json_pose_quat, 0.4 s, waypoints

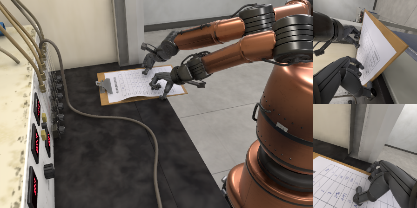R 593 -348 3, 54 -3 -84, -20 -97 -9, 32, tips 13 10 91, 12 72 92, 5 37 63, -8 34 56. L 589 -170 4, 54 2 -84, -26 95 -15, 26, tips 13 -13 90, 13 -66 91, 5 -37 63, -9 -34 55. Camera 834 647 597, -23 -77 -60, -96 29 0
{"right": {"position": [0.593, -0.348, 0.003], "rotation": [0.016, -0.953, 0.112, -0.282], "gripper": 0.032, "thumb": [0.013, 0.010, 0.091], "index": [0.012, 0.072, 0.092], "middle": [0.005, 0.037, 0.063], "ring": [-0.008, 0.034, 0.056]}, "left": {"position": [0.589, -0.170, 0.004], "rotation": [0.281, -0.148, 0.948, -0.033], "gripper": 0.026, "thumb": [0.013, -0.013, 0.090], "index": [0.013, -0.066, 0.091], "middle": [0.005, -0.037, 0.063], "ring": [-0.009, -0.034, 0.055]}}

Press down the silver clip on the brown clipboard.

{"right": {"position": [0.573, -0.345, -0.001], "rotation": [0.023, -0.953, 0.117, -0.279], "gripper": 0.016, "index": [0.012, 0.060, 0.090], "middle": [0.006, 0.037, 0.063], "ring": [-0.008, 0.033, 0.056]}, "left": {"position": [0.568, -0.171, 0.001], "rotation": [0.277, -0.148, 0.949, -0.037], "gripper": 0.023, "thumb": [0.019, -0.015, 0.089], "middle": [0.005, -0.036, 0.063]}}
